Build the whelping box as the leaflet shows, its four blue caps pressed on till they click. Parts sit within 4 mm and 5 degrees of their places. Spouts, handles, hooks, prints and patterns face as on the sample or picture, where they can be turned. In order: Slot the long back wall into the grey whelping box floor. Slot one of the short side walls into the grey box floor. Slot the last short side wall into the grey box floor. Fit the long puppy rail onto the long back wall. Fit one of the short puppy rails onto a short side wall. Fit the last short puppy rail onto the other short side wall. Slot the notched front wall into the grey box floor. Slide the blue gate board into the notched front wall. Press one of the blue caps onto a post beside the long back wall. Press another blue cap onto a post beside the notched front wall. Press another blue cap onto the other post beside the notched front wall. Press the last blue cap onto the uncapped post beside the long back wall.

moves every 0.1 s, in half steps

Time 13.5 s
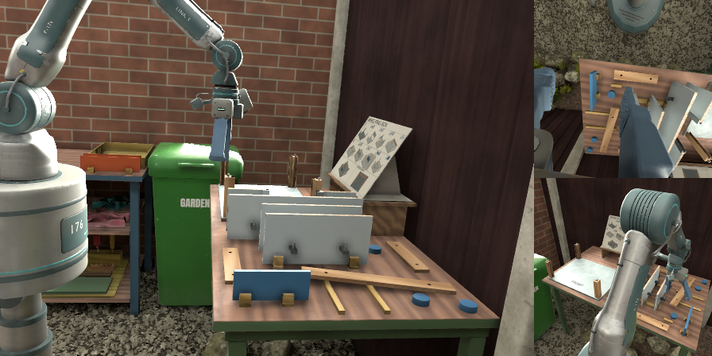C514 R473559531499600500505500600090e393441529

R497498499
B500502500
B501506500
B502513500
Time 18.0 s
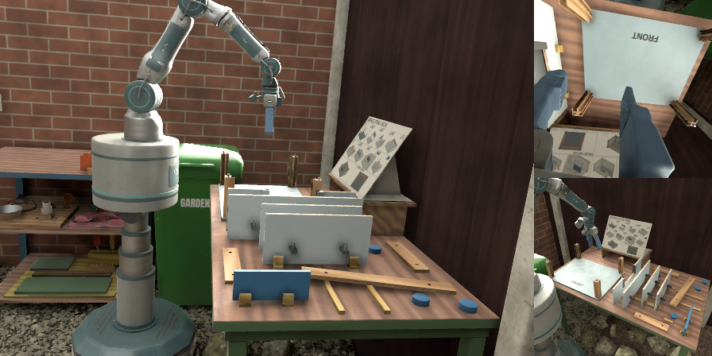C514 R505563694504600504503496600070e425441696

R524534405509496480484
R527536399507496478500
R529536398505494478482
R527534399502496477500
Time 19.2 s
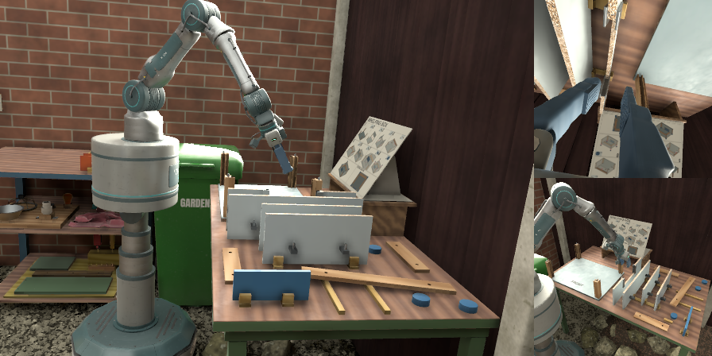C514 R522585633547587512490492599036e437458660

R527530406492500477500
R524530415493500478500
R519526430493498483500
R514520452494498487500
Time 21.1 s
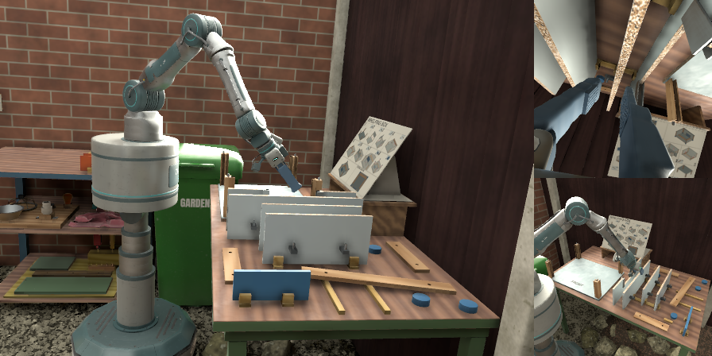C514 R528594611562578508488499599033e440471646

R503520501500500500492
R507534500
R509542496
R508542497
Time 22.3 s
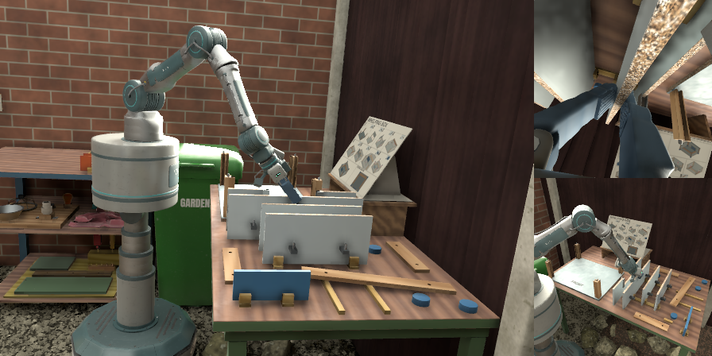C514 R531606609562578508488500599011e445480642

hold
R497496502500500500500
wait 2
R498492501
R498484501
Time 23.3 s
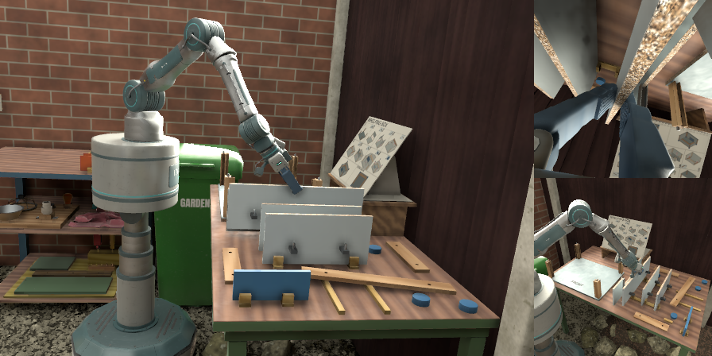C514 R531595610561579508488499599011e442474645

R499394513500504500500
R501388516498506501500
R503390522498508501500
R504396528499510503500
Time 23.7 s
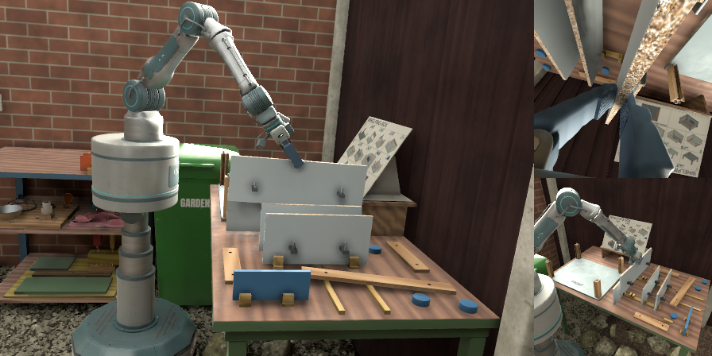C514 R531574613560580504494499600011e435461653

R504412536501512504500
R504426543499514506500
R506448549499516506500
R507460551502518506500
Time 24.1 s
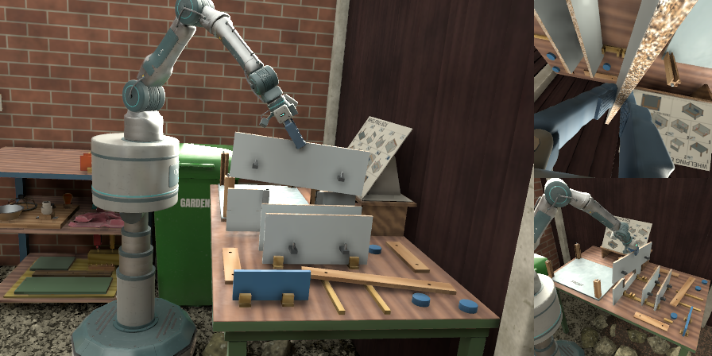C514 R532562620556583498504500600011e431452664

R506470549502518506500
R505472547501518504500
R503476548501518504500
R505476547502518506500
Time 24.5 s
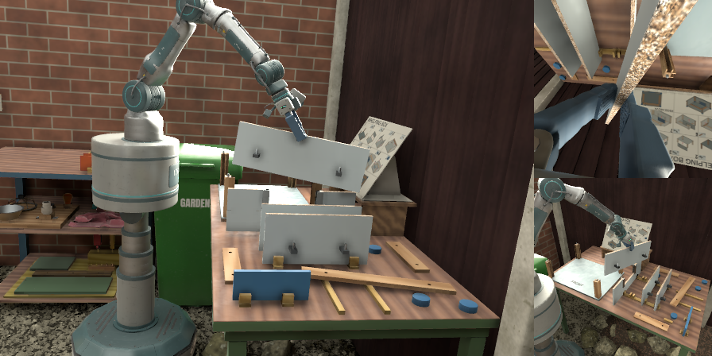C514 R534557631551586490519500598011e429448672

R505476547502518506500
R506476549503518505500
R505476554503518505500
R504478557503518505500
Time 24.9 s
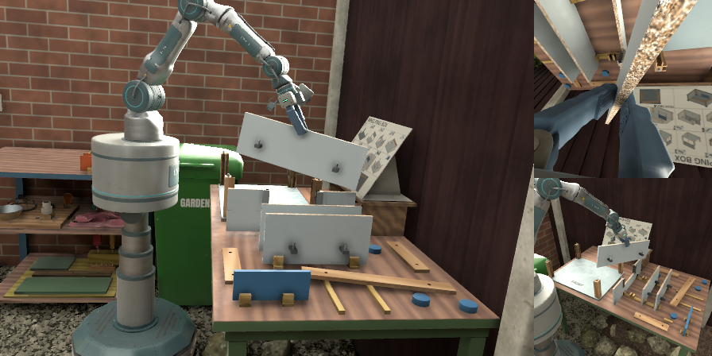C514 R535553641544588485532500595011e429446678

R506480561502522503500
R507482565502524503500
R508486571502526503500
R510490577502526503500
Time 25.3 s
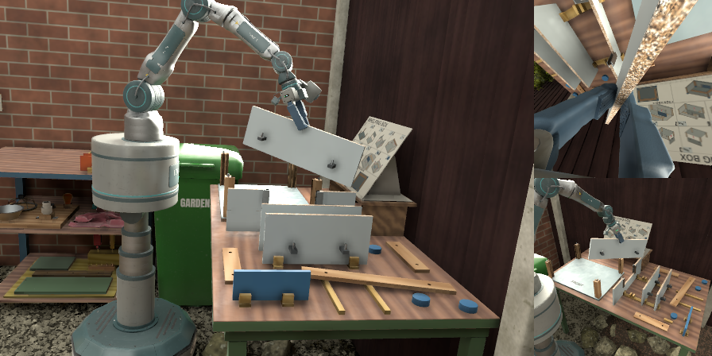C514 R538551654538590478549501587011e431445686

R510492582503530501500
R511492586502532499500
R510494589501532497500
R512494592499532498500
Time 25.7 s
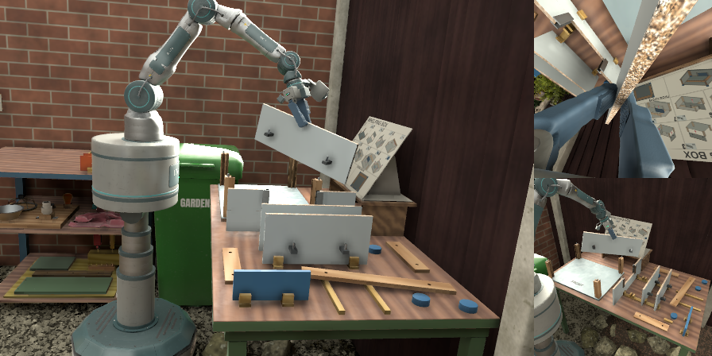C514 R540551669533590470566501575011e434447694

R512496595498534497500
R514496594497536495500
R511498593493536493500
R512500592493534493500
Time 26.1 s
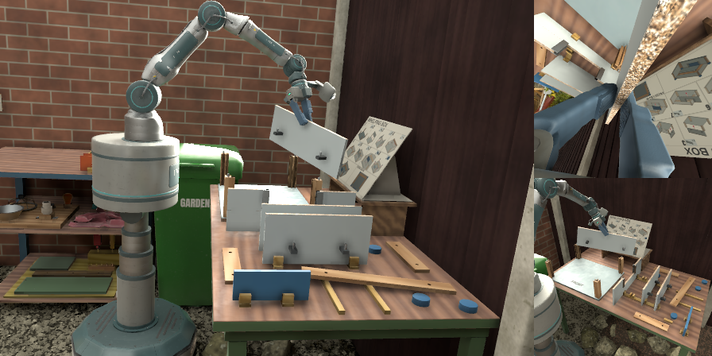C514 R543551688526587459583501555011e440452705

R512502592490532492500
R513506589488532493500
R511510586487532494500
R511512583487532494500
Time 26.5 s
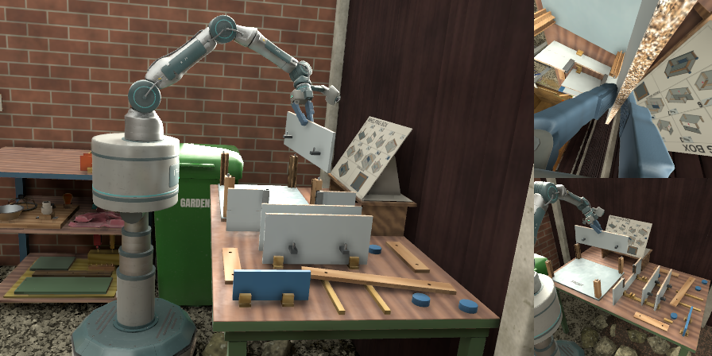C514 R547553709516581444596501529011e449462718

R509516573487528494500
R506520561490522495500
R503522541493516497500
R499520524496510498500
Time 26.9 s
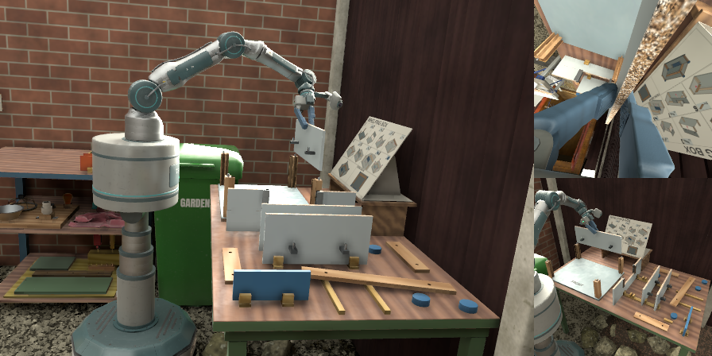C514 R548558721509576436599500514011e457476729

R499516510497504499500
R498510501
hold
R496498498
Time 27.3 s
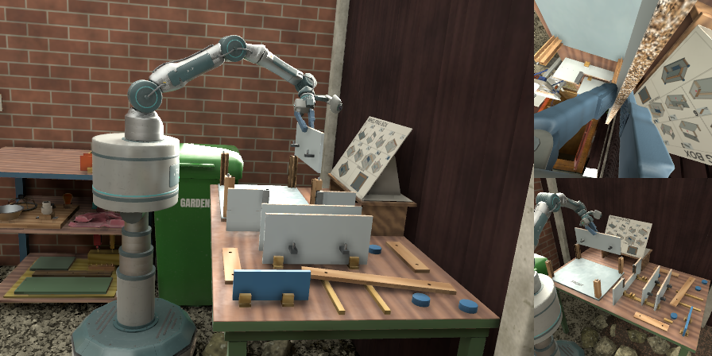C514 R549561722508576435599500513011e459479730

R497496499500502500500
hold
hold
hold
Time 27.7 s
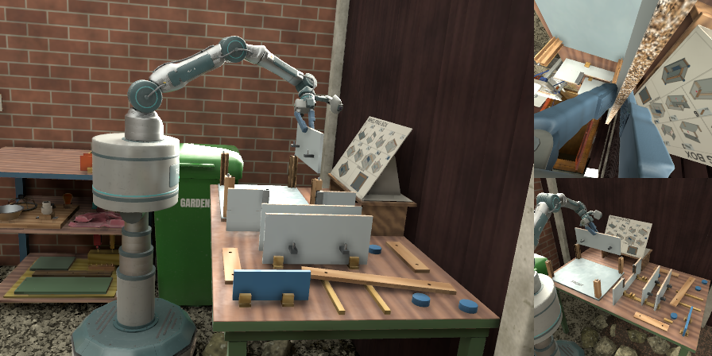C514 R549561722508576435599500512011e459480731

R496492498
R495492496
R496492493
R496492493
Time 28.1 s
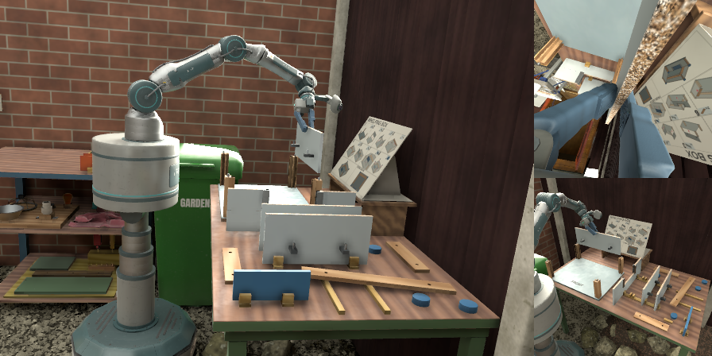C514 R548561721508576435599500512011e459479730

hold
hold
R496496498
R496498498
R496502498
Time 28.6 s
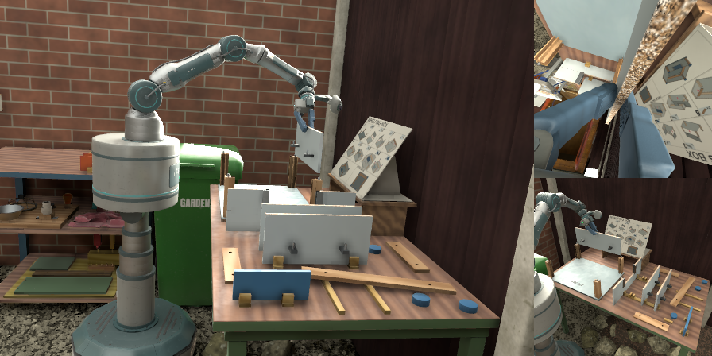C514 R548561721508576435599500512011e459479730

R497506499
R497508499498500501500
R497506499
R497506499
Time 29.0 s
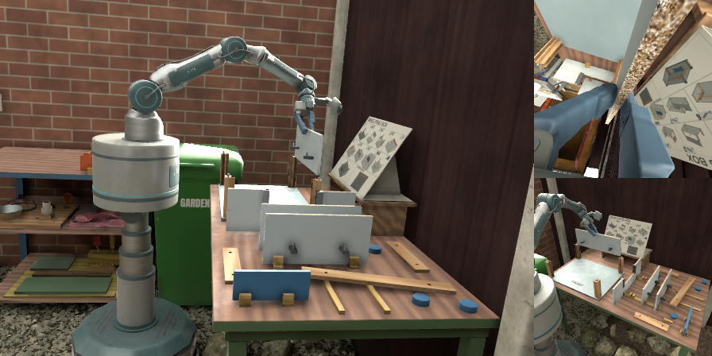C514 R548564721507575435599501512011e460480731

R497504499
R497504499
R497502502
R496500505
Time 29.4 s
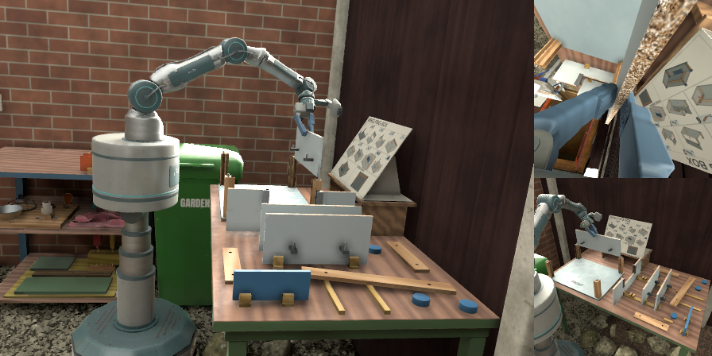C514 R548565721507575435599501512011e460481731

R496500505
R496502501
R496506498
R497504495502500499500
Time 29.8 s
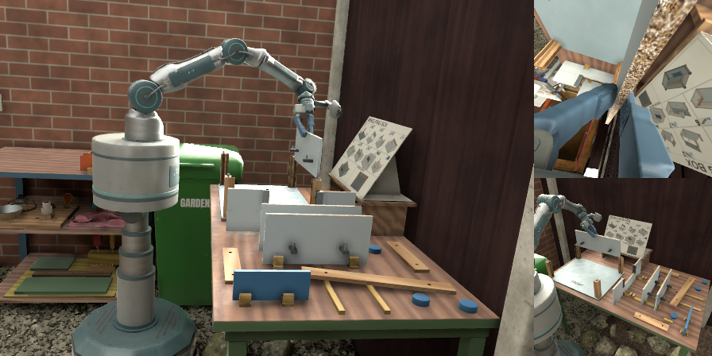C514 R548567722507575435599501512011e460482731

R498504494503500501500
R498502494503500501500
R498502494
hold
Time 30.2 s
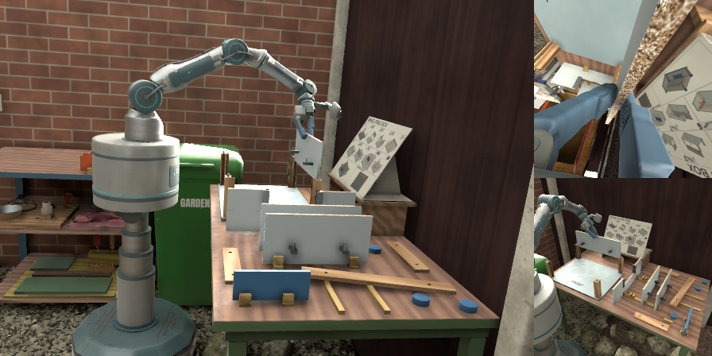C514 R548569721507577436599501512011e461482731

hold
R496494498
hold
hold
R496496498
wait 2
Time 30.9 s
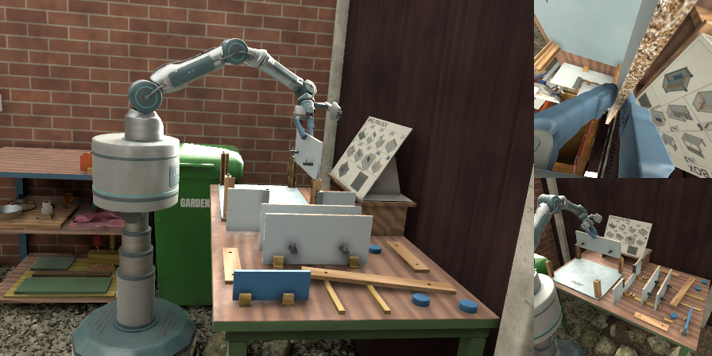C514 R548569721507577436599501512011e461482731

hold
R498504497
R498514497
R498530497
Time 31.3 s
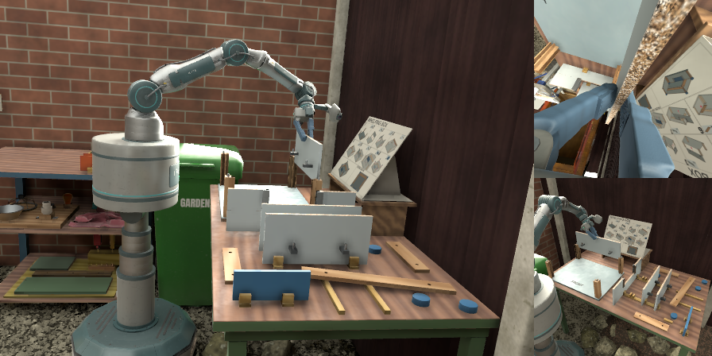C514 R548572721507577436599501512011e461483731

R496542498500500500500
R496556498
R496564498
R498570497
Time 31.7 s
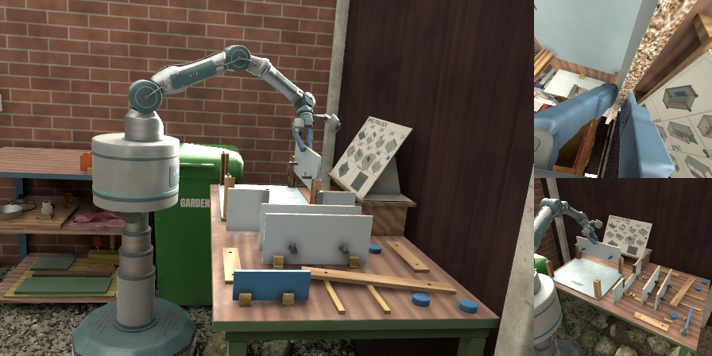C514 R548583721507577436599500512011e464488732

R498570497
R498566497500500500500
R496558498
R496548498
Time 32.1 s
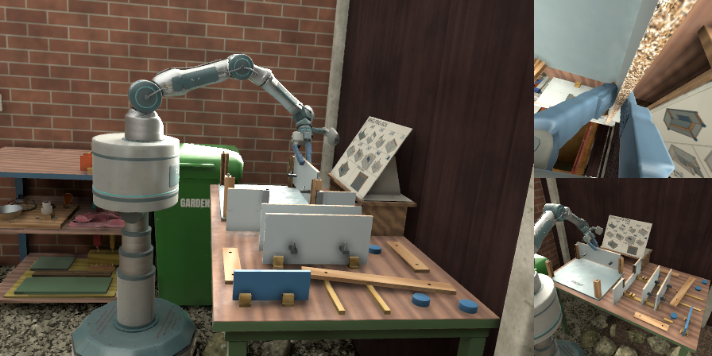C514 R548599721507577437599501512011e467497733

R496538498500500500500
R498524497
R498512497
R497502499
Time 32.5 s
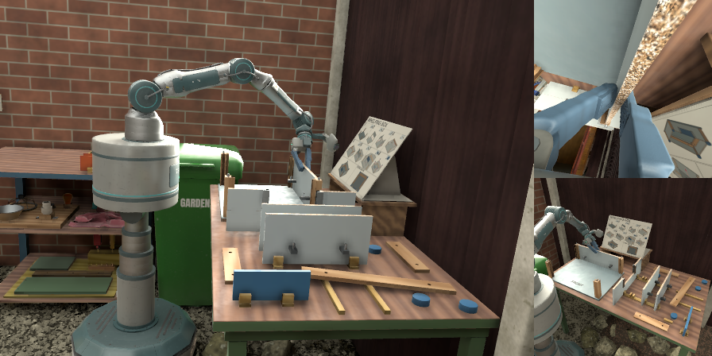C514 R548604721507578437599501512011e468501733

R497500499
hold
hold
R499502498500500500510
R499502498500500500519
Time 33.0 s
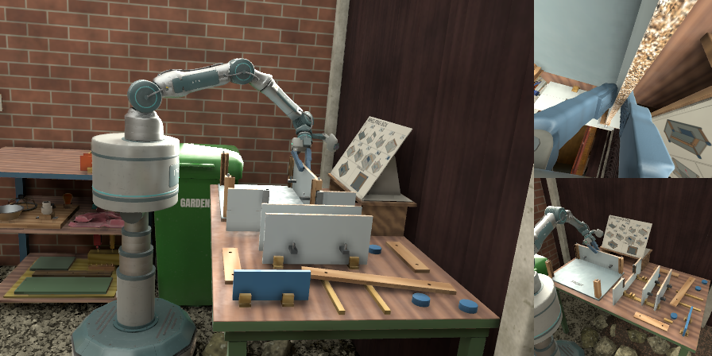C514 R548604721507578437599501512011e469501733

R502502499
R502500499500500500518
hold
hold
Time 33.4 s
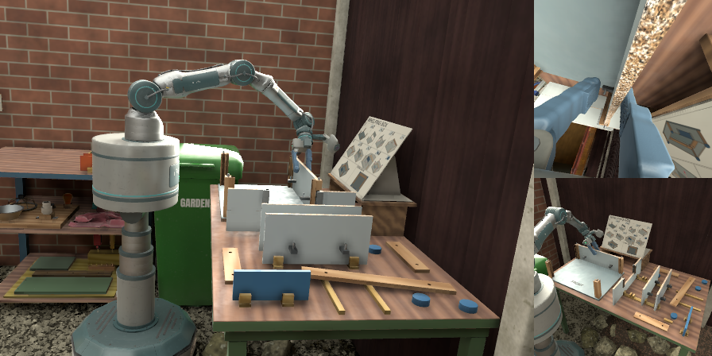C514 R549605721507577437599501512036e469502733

hold
R499486498
R502472499
R504452495
